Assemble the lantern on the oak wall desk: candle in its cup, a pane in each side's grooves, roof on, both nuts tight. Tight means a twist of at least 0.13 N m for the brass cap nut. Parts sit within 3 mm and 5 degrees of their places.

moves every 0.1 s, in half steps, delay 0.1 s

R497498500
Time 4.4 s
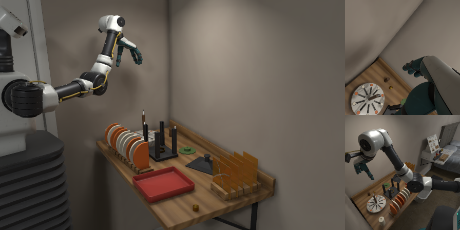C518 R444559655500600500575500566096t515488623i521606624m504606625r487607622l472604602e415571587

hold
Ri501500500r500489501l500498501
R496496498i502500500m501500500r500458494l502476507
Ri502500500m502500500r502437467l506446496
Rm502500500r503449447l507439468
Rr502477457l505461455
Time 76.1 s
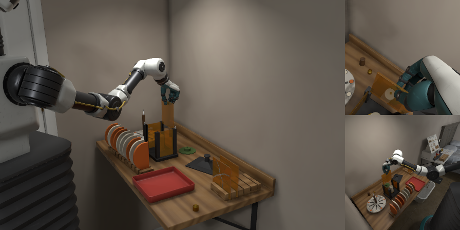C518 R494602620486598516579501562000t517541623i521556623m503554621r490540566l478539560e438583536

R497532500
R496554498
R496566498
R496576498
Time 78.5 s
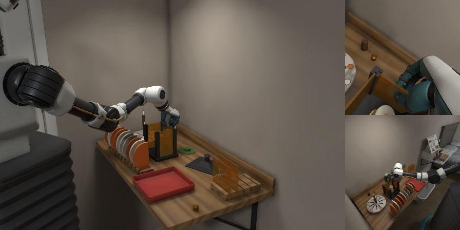C518 R494633620486598516579501562005t517538624i521559624m503557622r490540566l478539560e436592531

R499470499t499497500i501502501
R503452492t499498500i501502501m501502501
R512442475500500497500
R527444450503502492500
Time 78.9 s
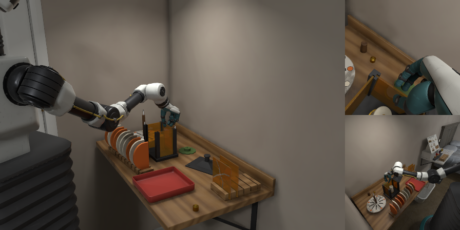C518 R494627619486598516579501562014t515532624i523562625m505561625r490540566l478539560e436592531

R540458423509504486500m501501500
R548476408512506478500
R550484405513508471500
R548488408515508466500
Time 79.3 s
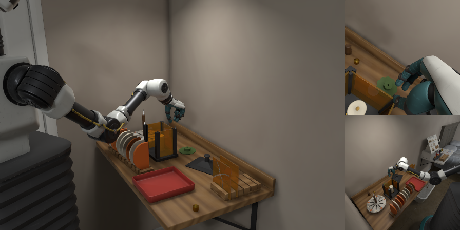C518 R503620606496598522580490559015t515532624i523562626m506562625r490540566l478539560e437602522

R547488411515508466500
R549492409512510466500
R552494406508512470500
R552496406503510480500
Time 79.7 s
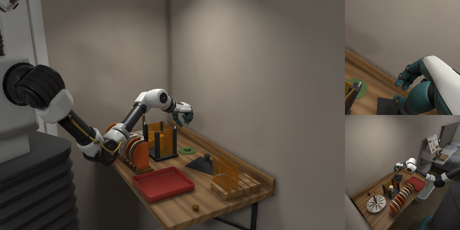C518 R514618587521593531578465552016t515532624i523562626m506562625r490540566l478539560e437616505

R555494407499510490500
R557494407494510500500
R560494407491508511500
R560496407490506521500
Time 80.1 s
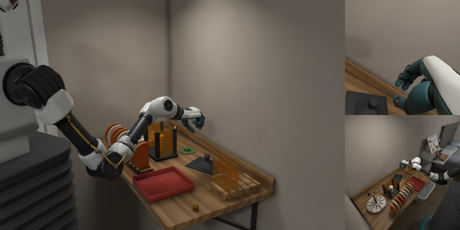C518 R527617567531590529578458546016t515532624i523562626m506562625r490540566l478539560e446620488

R562496408487504529500
R560496410486504535500
R560498410488502536500
R559500408492502532500
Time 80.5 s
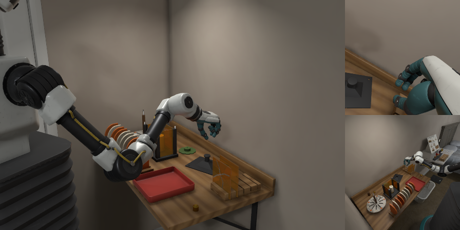C518 R540618548514597520586478546016t515532624i523562626m506562625r490540566l478539560e464611472

R560504407494502528500
R550514419497502520500
R535526441500500511500
R519532465
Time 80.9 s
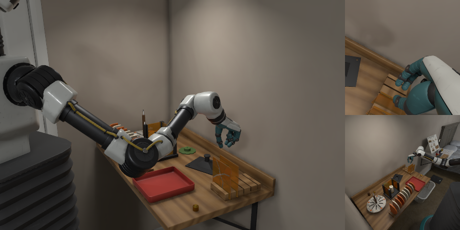C518 R552621528493599516589499545016t515532624i523562626m506562625r490540566l478539560e477596455

R506530486
R497520497
hold
R497498500
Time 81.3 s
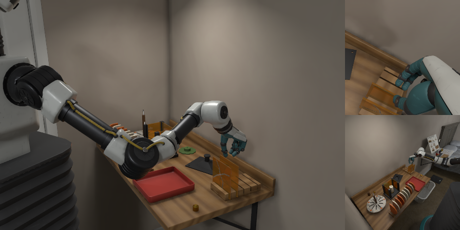C518 R554627525492598516589500546016t515532624i523562626m506562625r490540566l478539560e476597454

hold
hold
hold
R499510501
R500522500500502500500
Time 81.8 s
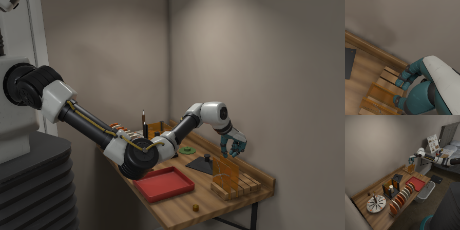C518 R554627525492598516589500546016t515532624i523562626m506562625r490540566l478539560e476597454

R499528499
R499528499
R497522500
R497516500
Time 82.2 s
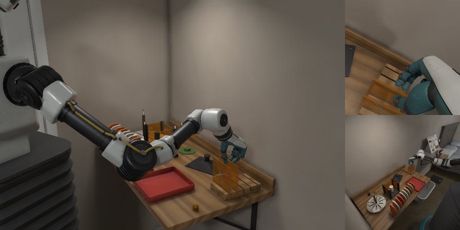C518 R555633525492598516589500545016t515532624i523562626m506562625r490540566l478539560e475599455

R497508500
hold
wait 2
Rt501511498i498493498m499493497
hold
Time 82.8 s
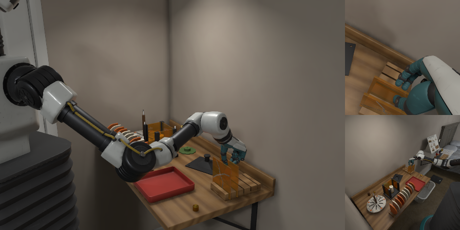C518 R555635525492598516589500545016t515532624i523562626m506562625r490540566l478539560e474600456

Rt502511498i498493498m499493497
Rt502511497i499493497m499493496
Rt502512496i499493497
Rt502514495i499493497m499493496
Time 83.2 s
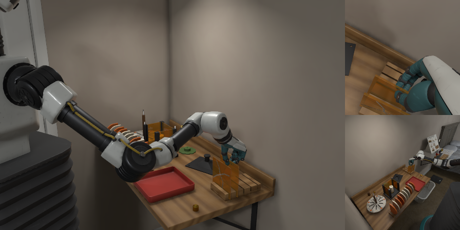C518 R555635525492598516589500545000t516540623i521556624m505556622r490540566l478539560e474600455

Ri499493497
hold
hold
R497480500
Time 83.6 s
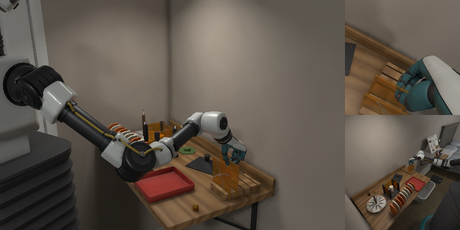C518 R555635525492598516589500545000t516541623i521555623m503555622r490540566l478539560e474600456

R497462500
R497448500
R497440500
R499422499
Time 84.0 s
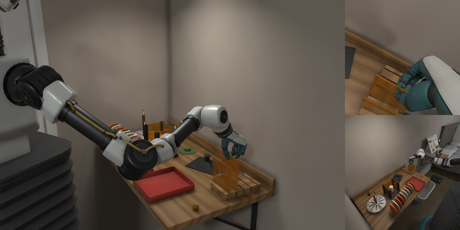C518 R555628525492598516589500545000t516541623i521556624m503554621r490540566l478539560e475598455

R497406500
R497394500
R497394500
R497406500499500501500
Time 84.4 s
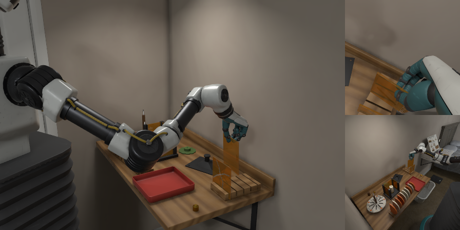C518 R555609525492598516589500545000t516541623i521556624m503554621r490540566l478539560e480591454

R497422500
R496442501
R497462500
R497480500
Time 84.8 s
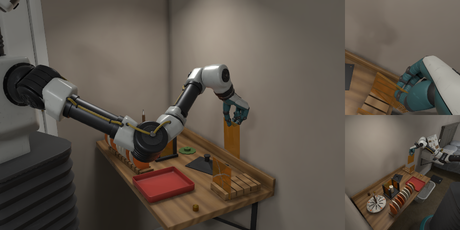C518 R555595525492598515589501545000t516541623i521556624m503554621r490540566l478539560e484586458

hold
R496496498
hold
hold
